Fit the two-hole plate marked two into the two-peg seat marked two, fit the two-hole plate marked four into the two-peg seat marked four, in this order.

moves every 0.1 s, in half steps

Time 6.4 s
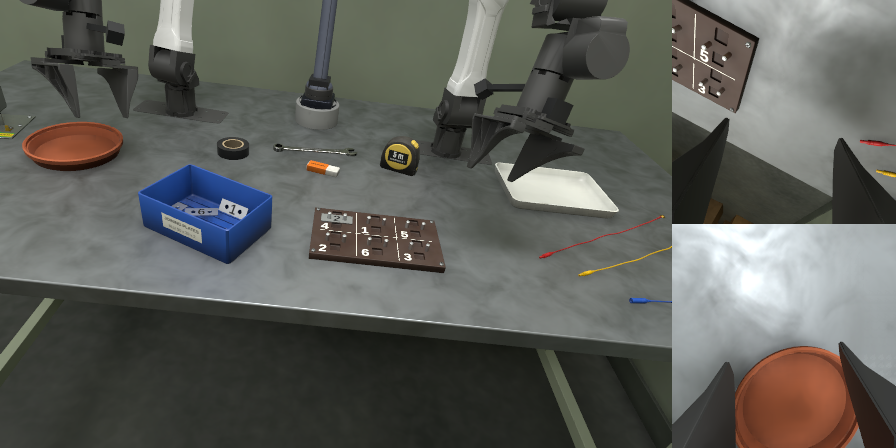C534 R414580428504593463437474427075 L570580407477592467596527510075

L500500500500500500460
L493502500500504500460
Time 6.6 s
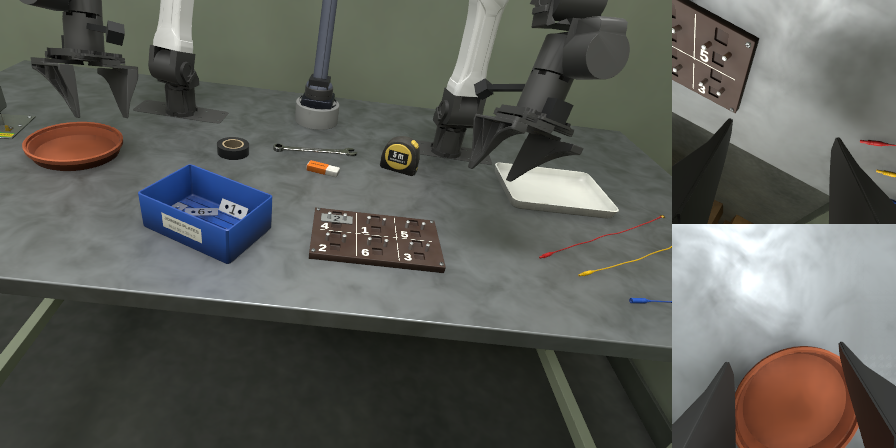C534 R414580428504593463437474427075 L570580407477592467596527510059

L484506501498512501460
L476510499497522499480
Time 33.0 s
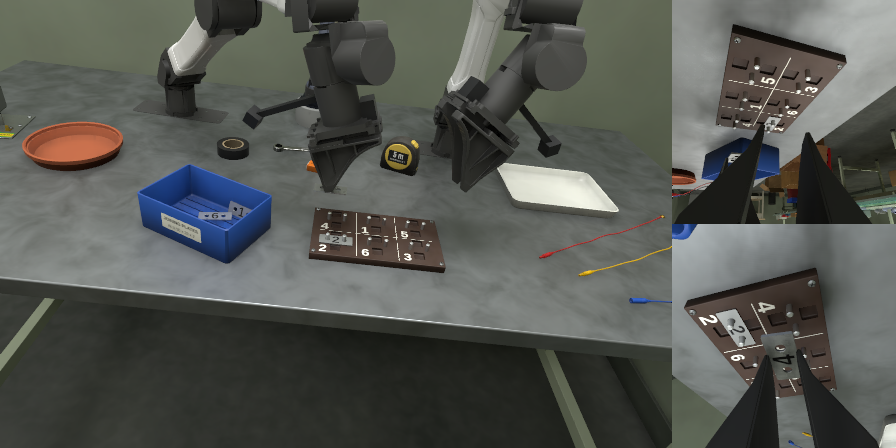C534 R511587400541591493508504600019 L554580395448583482513486402028

R508546505509490511500
R500546507511496510500
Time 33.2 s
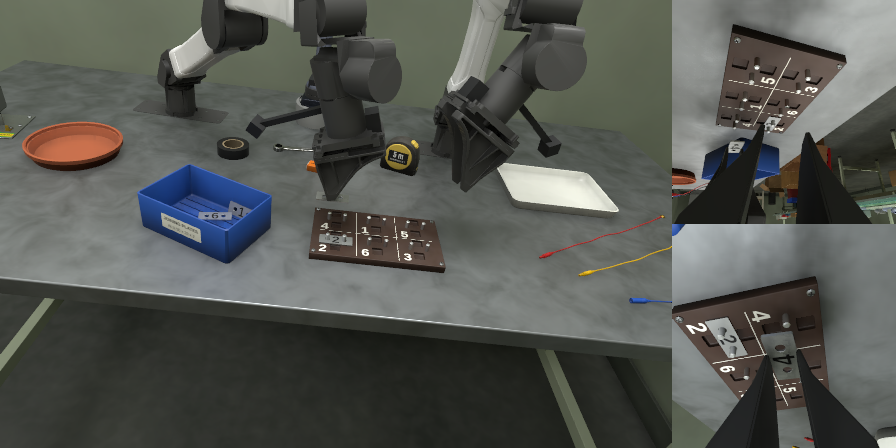C534 R512590400539592496504502600019 L554580395448583482513486402028

R499532506510498508500
hold
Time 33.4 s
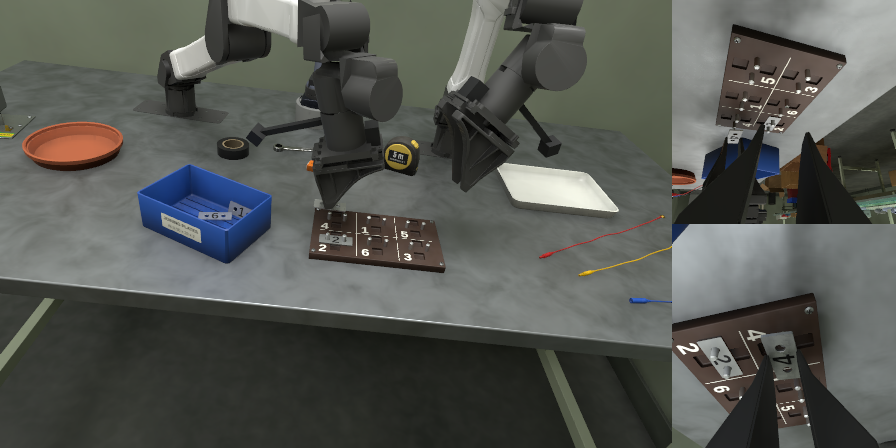C534 R512593400537593498504500600019 L554580395448583482513486402028

hold
hold
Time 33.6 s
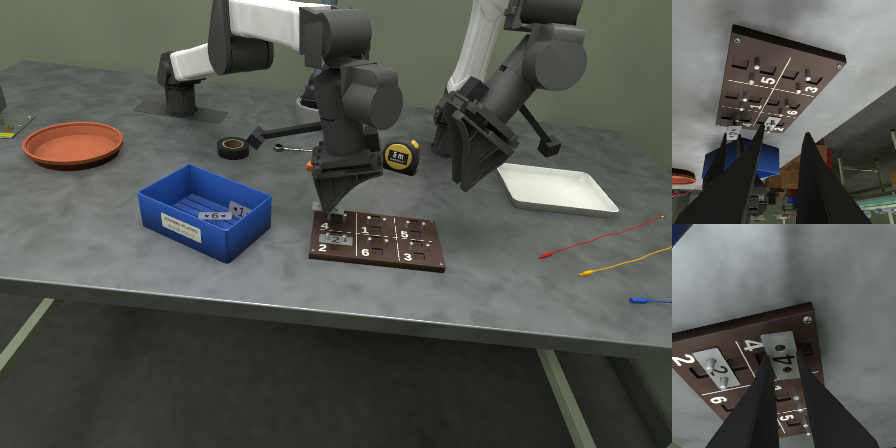C534 R512593400537593499504500600019 L554580395448583482513486402028

R497510507
R501508502501498502500
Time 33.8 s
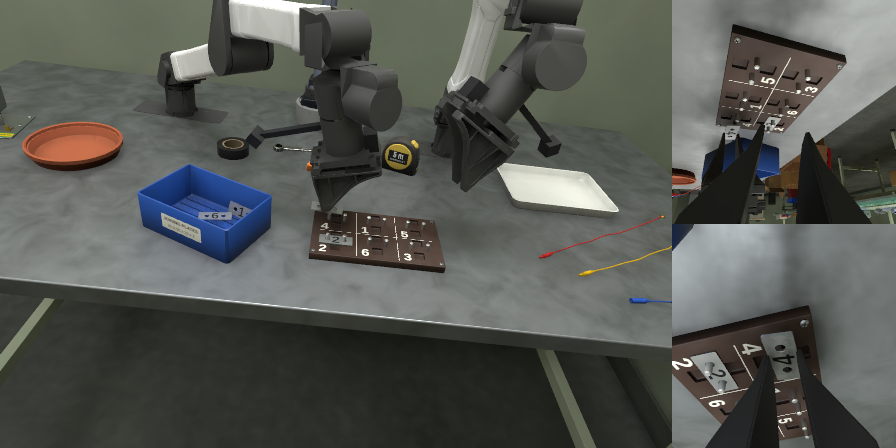C534 R511594401536593500504498600019 L554580395448583482513486402028

R507500500497498499500
R516492495491500494500
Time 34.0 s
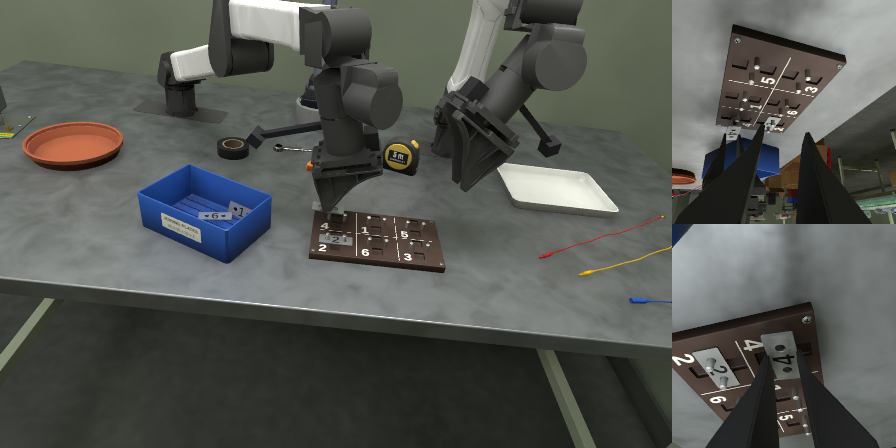C534 R511596401535594501504497600019 L554580395448583482513486402028

R525482491481500489500
R528480492480500487500
